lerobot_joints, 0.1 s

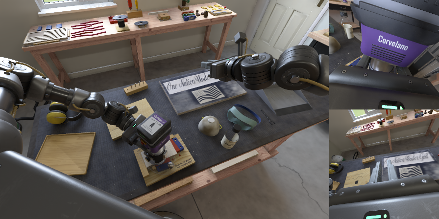R joints 89 22 -89 101 -29 -30 -75, 653 50 333, 63 65 -42, 71 -70 0, 17. L joints 76 56 -121 112 -2 37 -134, 366 146 144, -21 -95 -25, -98 21 1, 61. Torso joints 831. Base. Head 20 50. Camera 122 27 669, 60 22 -77, 34 -94 0
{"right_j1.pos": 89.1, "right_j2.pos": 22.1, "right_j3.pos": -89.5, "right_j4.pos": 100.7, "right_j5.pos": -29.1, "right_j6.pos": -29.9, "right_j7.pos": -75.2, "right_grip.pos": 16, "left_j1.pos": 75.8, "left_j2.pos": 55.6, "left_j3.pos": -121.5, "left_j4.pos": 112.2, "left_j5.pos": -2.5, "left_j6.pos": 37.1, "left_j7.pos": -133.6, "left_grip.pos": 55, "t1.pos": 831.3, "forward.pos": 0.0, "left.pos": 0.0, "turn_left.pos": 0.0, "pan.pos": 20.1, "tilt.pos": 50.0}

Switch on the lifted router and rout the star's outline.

{"right_j1.pos": 89.1, "right_j2.pos": 22.1, "right_j3.pos": -89.5, "right_j4.pos": 100.6, "right_j5.pos": -29.0, "right_j6.pos": -29.8, "right_j7.pos": -75.3, "right_grip.pos": 16, "left_j1.pos": 76.0, "left_j2.pos": 55.9, "left_j3.pos": -121.3, "left_j4.pos": 111.8, "left_j5.pos": -2.5, "left_j6.pos": 37.5, "left_j7.pos": -133.1, "left_grip.pos": 47, "t1.pos": 831.6, "forward.pos": 0.2, "left.pos": 0.0, "turn_left.pos": 0.0, "pan.pos": 20.1, "tilt.pos": 50.0}
